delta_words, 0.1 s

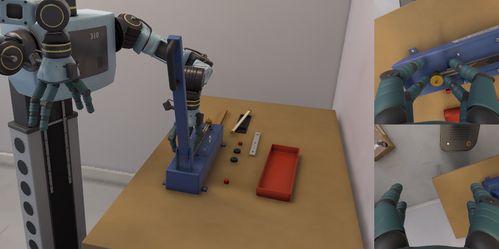R -270 336 854, 0 100 0, 57 0 82, 112, tips 19 -66 131, 19 66 131, -19 66 131, -19 -66 131. L 11 537 1121, -6 100 4, 57 0 82, 40, tips 19 28 131, 19 -28 131, -19 -20 133, -19 20 133. Base. Camera 640, 1 38 92, 100 -3 0

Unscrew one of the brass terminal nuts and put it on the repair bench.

R right 1 tipaway 0 L right 9 away 7 cw 35 close 4t500499500i500502500m500492499r500508499 B500500500
